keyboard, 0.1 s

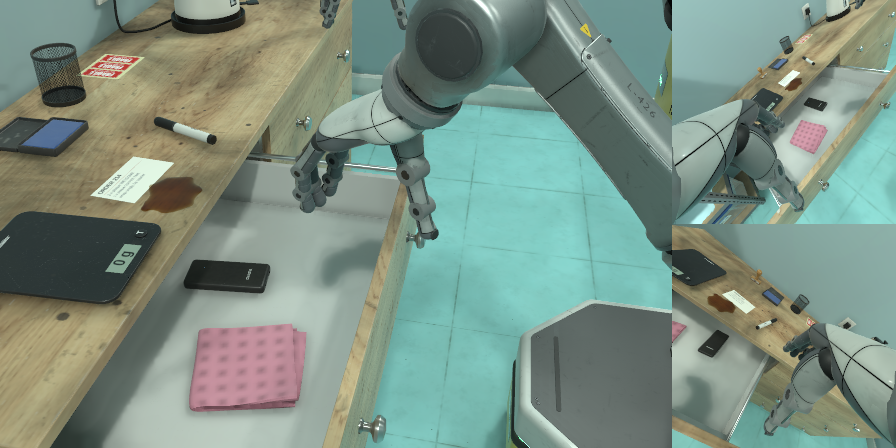R 45 372 1107, 0 100 0, -97 0 22, 104, tips 9 -10 133, 25 112 135, 7 113 135, -11 113 131. L 36 373 570, 10 99 7, 83 -5 -56, 104, tips 9 10 133, 25 -112 135, 6 -113 135, -11 -113 131. Camera 767, 0 57 82, 100 1 0

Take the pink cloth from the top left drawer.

L> a16 f12 w12 e5
